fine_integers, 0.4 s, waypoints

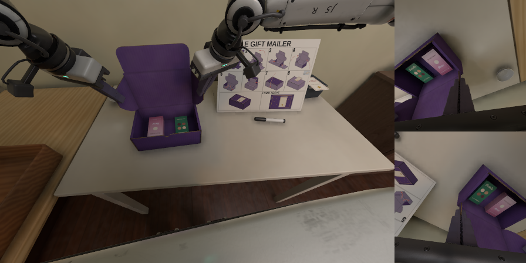R 534 -103 958, 41 19 -89, -42 91 0, 2. L 544 174 960, 40 -21 -89, 47 88 0, 2. Base. Camera 144 -14 1234, 61 -12 -78, -19 -98 0
53393,-10328,95805,-5746,26228,1410,194,54352,17376,95965,6565,26029,-1523,192,0,0,0

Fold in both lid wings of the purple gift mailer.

52965,-6869,95822,2236,26714,-644,42,53616,13888,95985,-1425,26728,400,36,-3,-6,-1
